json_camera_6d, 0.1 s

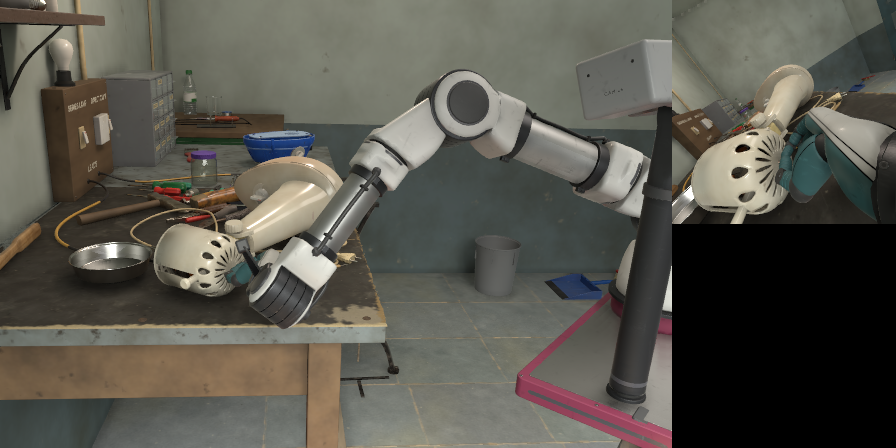R -180 84 1059, -77 17 62, 54 -34 77, 0, tips 18 41 104, 19 53 108, 6 45 63, -10 43 56. Camera 457, 3 -95 -30
{"arm": {"position": [-0.180, 0.084, 1.059], "rotation": [-0.341, -0.924, -0.173, 0.539, -0.343, 0.769], "gripper": 0.000, "thumb": [0.018, 0.041, 0.104], "index": [0.019, 0.053, 0.108], "middle": [0.006, 0.045, 0.063], "ring": [-0.010, 0.043, 0.056]}}

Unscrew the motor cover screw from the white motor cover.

{"arm": {"position": [-0.180, 0.084, 1.059], "rotation": [-0.343, -0.924, -0.172, 0.539, -0.343, 0.769], "gripper": 0.000, "thumb": [0.018, 0.044, 0.103], "index": [0.020, 0.046, 0.104], "middle": [0.006, 0.045, 0.064], "ring": [-0.010, 0.043, 0.056]}}
